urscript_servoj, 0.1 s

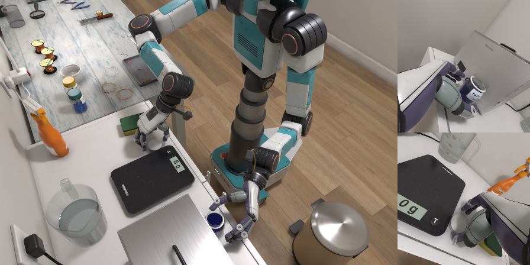R joints 78 10 -88 98 36 -93 92, 521 99 29, 0 0 -100, 100 -8 0, 60, tips 15 10 122, 24 85 123, 6 85 123, -9 31 78, -18 32 70. L joints -6 7 28 121 -3 -37 95, 488 452 50, 96 -12 -26, -12 -99 0, 72, tips 15 -4 122, 21 -90 122, 4 -91 123, -12 -92 120, -28 -91 104. Torso joints 347. Camera 704 688 782, -34 -55 -76, -86 52 0
servoj([1.3626, 0.1679, -1.5388, 1.7165, 0.6311, -1.6180, 1.6001]) # right
rq_move(91) # right
set_thumb([0.015, 0.010, 0.122]) # right
set_index([0.024, 0.085, 0.123]) # right
set_middle([0.006, 0.085, 0.123]) # right
set_ring([-0.009, 0.031, 0.078]) # right
set_little([-0.018, 0.032, 0.070]) # right
servoj([-0.1023, 0.1214, 0.4914, 2.1088, -0.0484, -0.6398, 1.6576]) # left
rq_move(58) # left
set_thumb([0.015, -0.004, 0.122]) # left
set_index([0.021, -0.090, 0.122]) # left
set_middle([0.004, -0.091, 0.123]) # left
set_ring([-0.012, -0.092, 0.120]) # left
set_little([-0.028, -0.091, 0.104]) # left
set_torso([0.347])

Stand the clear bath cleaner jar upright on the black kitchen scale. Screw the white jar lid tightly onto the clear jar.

servoj([1.3476, 0.1671, -1.5529, 1.7051, 0.6132, -1.6005, 1.6058]) # right
rq_move(111) # right
set_thumb([0.015, 0.015, 0.122]) # right
set_index([0.024, 0.082, 0.123]) # right
set_middle([0.006, 0.080, 0.123]) # right
set_little([-0.018, 0.033, 0.071]) # right
servoj([-0.0683, 0.1532, 0.4516, 2.0738, -0.1024, -0.6522, 1.7168]) # left
rq_move(87) # left
set_thumb([0.015, -0.008, 0.122]) # left
set_index([0.021, -0.078, 0.123]) # left
set_middle([0.004, -0.086, 0.123]) # left
set_ring([-0.012, -0.088, 0.120]) # left
set_little([-0.028, -0.094, 0.103]) # left
